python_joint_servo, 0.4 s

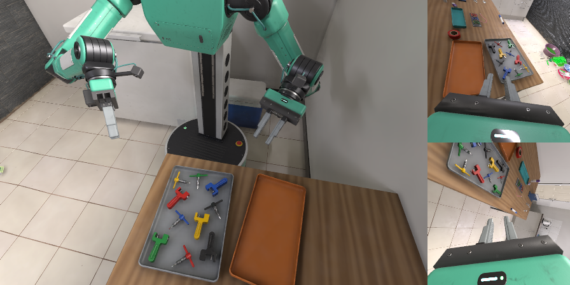R joints 58 20 -58 110 -143 74 -66, 627 50 1017, 60 48 -63, 38 53 76, 24. L joints -15 34 31 138 -121 74 -2, 460 397 971, 78 -27 -57, -27 -96 8, 27. Torso joints 628. Camera 876 428 1408, -60 -26 -76, -38 93 -1
right.servo_j([1.005, 0.350, -1.012, 1.925, -2.505, 1.297, -1.157])
right.gripper.move(0.024)
left.servo_j([-0.270, 0.595, 0.549, 2.400, -2.114, 1.290, -0.043])
left.gripper.move(0.027)
torso.move(0.628)

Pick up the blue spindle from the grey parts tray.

right.servo_j([1.150, 0.222, -1.238, 1.765, -2.612, 1.448, -1.375])
left.servo_j([0.066, 0.682, 0.109, 2.249, -2.332, 1.422, 0.134])
